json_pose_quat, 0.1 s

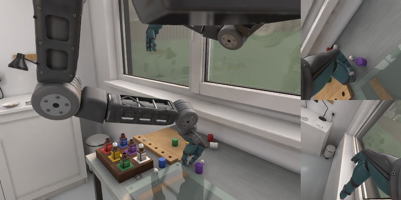R 672 -45 421, 0 0 -100, 100 1 0, 96, tips 15 -12 123, 21 106 124, 4 106 125, -13 107 122. L 247 -54 18, 19 28 -94, -29 93 21, 9, tips 15 -29 124, 16 -63 125, 6 -44 75, -10 -40 66. Camera -325 234 432, 93 -25 -27, -26 -96 -3
{"right": {"position": [0.672, -0.045, 0.421], "rotation": [0.001, -0.704, -0.710, 0.001], "gripper": 0.096, "thumb": [0.015, -0.012, 0.123], "index": [0.021, 0.106, 0.124], "middle": [0.004, 0.106, 0.125], "ring": [-0.013, 0.107, 0.122]}, "left": {"position": [0.247, -0.054, 0.018], "rotation": [0.116, -0.134, 0.976, 0.126], "gripper": 0.009, "thumb": [0.015, -0.029, 0.124], "index": [0.016, -0.063, 0.125], "middle": [0.006, -0.044, 0.075], "ring": [-0.010, -0.040, 0.066]}}

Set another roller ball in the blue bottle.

{"right": {"rotation": [0.001, -0.705, -0.709, 0.001]}, "left": {"position": [0.247, -0.053, 0.018], "gripper": 0.013, "thumb": [0.015, -0.028, 0.124], "index": [0.014, -0.067, 0.126], "ring": [-0.010, -0.040, 0.067]}}
